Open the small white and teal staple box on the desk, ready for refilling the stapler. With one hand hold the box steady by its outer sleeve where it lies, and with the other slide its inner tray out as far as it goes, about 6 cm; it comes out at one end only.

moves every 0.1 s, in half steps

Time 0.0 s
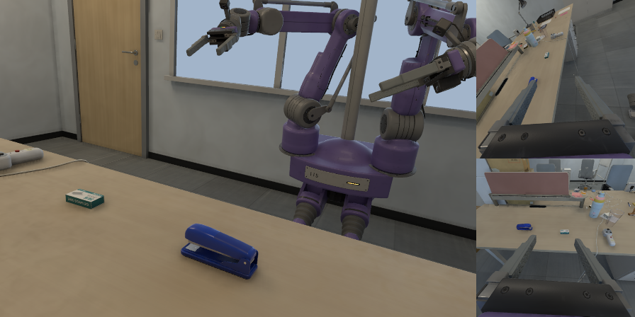C517 R476504478465541416410509542080e593468572 L569517417410543505520532593080e638466515

hold
R498504497 L494502499
R493508490502500499500 L486506498502498499500
R485520476503498498500 L466516498503492498500
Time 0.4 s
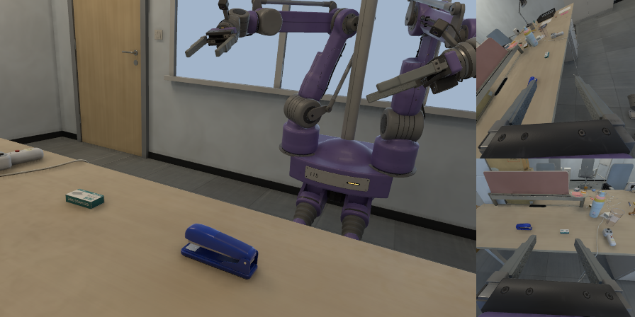C517 R475505476465541416410509542080e591468572 L567518417410544504519531593080e638466515

R476536461508498497500 L444526495506488495500
R465546449509498496500 L422534493508486494500
R459552438509498496500 L411538491508484494460
R457556435509498496500 L407538489508482497460
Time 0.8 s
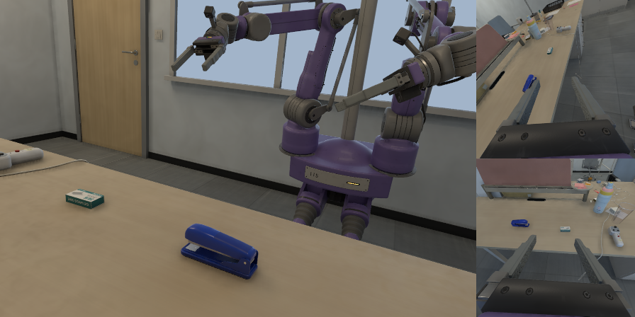C517 R467516464468548418409509541080e578465567 L549525415412547497510525596059e637467513

R457556435511498494500 L406538490506480498460
R457554435512498496500 L406538490507480500460
R455554436510498497500 L406538490507480500463
R457554435509498498500 L404538489506480501500
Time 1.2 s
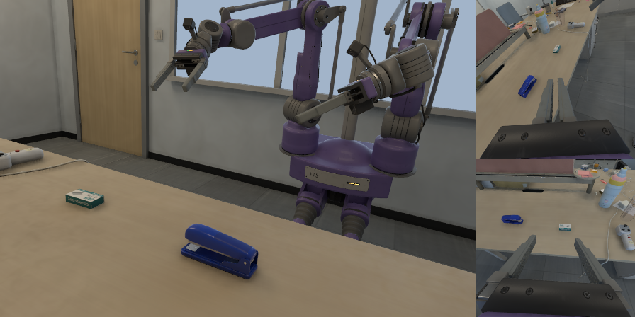C517 R457528450471555421409509540080e560465557 L529533413413548487496520598001e633469507

R458554437510498497500 L404538492505482504500
R458554437510498497500 L406538490505482504500
R457554435510498500500 L406538490506482505500
R455556436510498500500 L406538490505482506500
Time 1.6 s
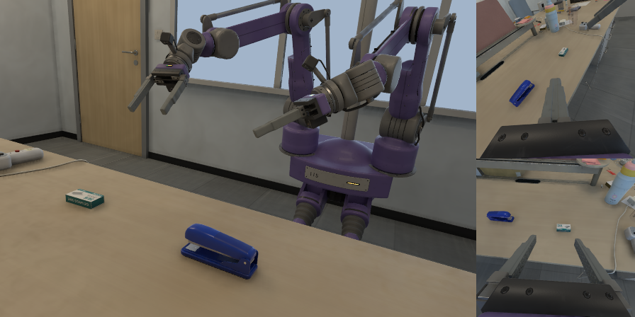C517 R448540436473561425408506539080e545471546 L508542411414546477482515597000e624473500

R458556437509498498500 L406538490504482509500
R456556438507500500500 L407540492503482510500
R458558437508500501500 L408540491503484510500
R459558438508498501500 L408542491504484512500
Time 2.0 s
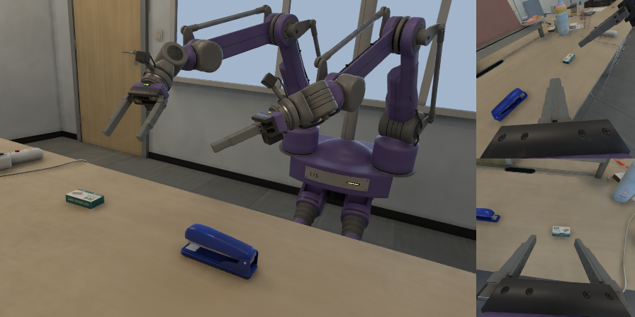C517 R439552422474566429408504538080e532481533 L487550409414540468469510595000e612481493

R459560441507498502500 L408544491505484514500
R459560441507500502500 L410544493505486516500
R460560443506500501500 L412544493505488516500
R467552452504500502500 L428540494504490515500
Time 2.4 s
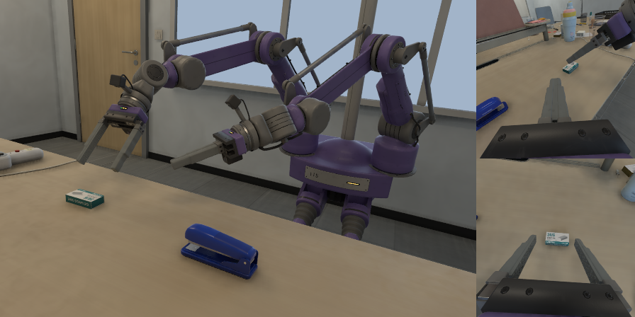C517 R430566409474569432407501538080e521496522 L468560407414531460459503591000e598494488

R475540464504500502500 L445532496503492510500
R485524476 L466518498500494507500
R493512488 L483508500
L494502499501500502500
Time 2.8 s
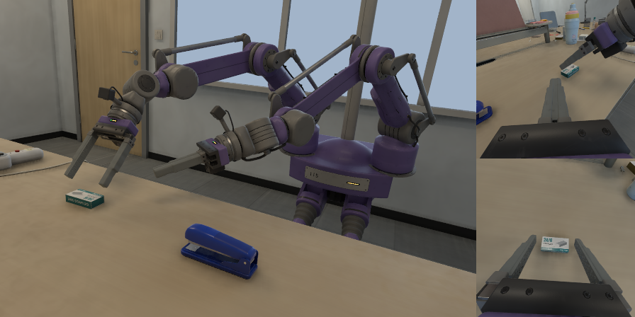C517 R427570404473570433407500538080e517505518 L461564407414528458456500590000e592502486

hold
hold
R498500501
hold
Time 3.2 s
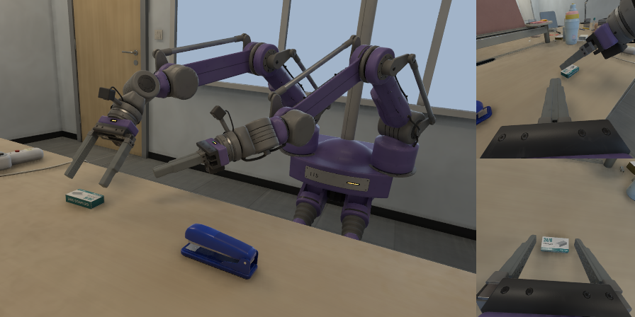C517 R427570405473569433407500538080e517505518 L461564406414528458456500590000e591502486

hold
hold
R499506498
R498512497
R497522492
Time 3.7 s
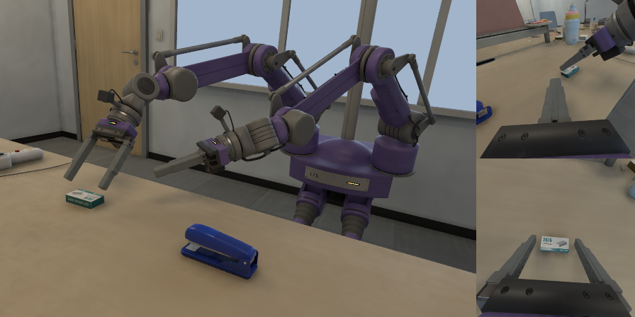C517 R427572404473569433407500538080e516506517 L461564406414528458456500590000e592502486

R496530491
R495532494
R498528497500498500484
R499520498
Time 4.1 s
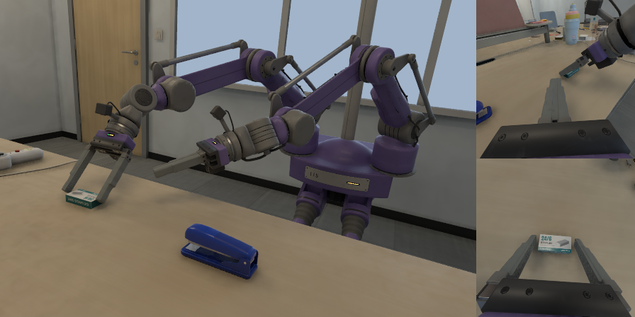C517 R426578403474569433407500537071e515510516 L461564406414528458456500590000e592502486

R500512500
R500506500
R500506500501502502496
R501506502503506500500
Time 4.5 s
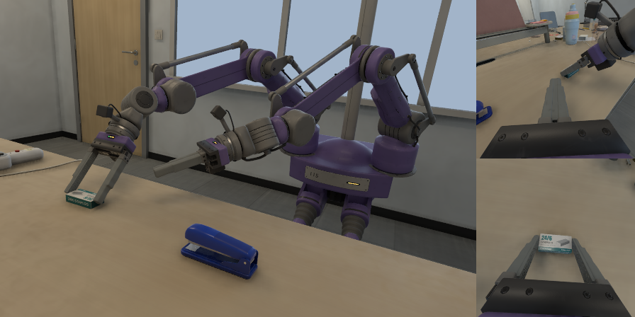C517 R426579403472569433408500538066e515510515 L461564406414528458456500590000e591502486

R504506502502510499500
R508506504500516500500
R512504503502522499500
R511504502502518499500
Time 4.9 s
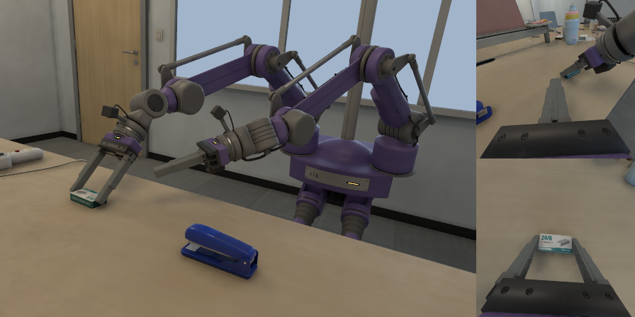C517 R427579404464569437413500550066e518506515 L461564407414528458456500590000e591502486

R506504501502512499514
R503504500
hold
hold
hold
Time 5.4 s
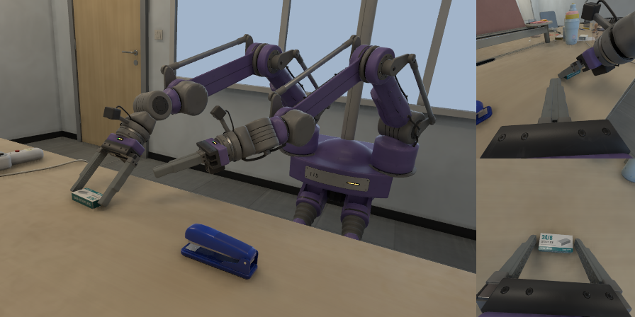C517 R428579404462570439415500553080e519505515 L461564406414528458456500590000e592502486

R500492500
R501484502501498502500
R500476503502492503500
R499472506505486504500
